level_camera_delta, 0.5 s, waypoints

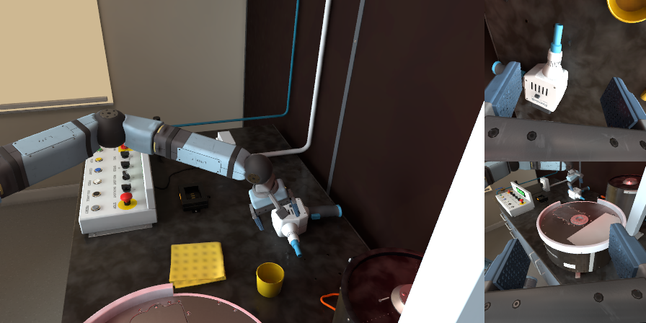R -314 409 -62, 37 7 93, 93 -9 -36, 94. L 117 687 819, 37 93 6, -92 37 -14, 94. Camera 866, 1 53 85, 100 -3 0

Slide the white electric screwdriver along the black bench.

R500500500 L509517508500500500473
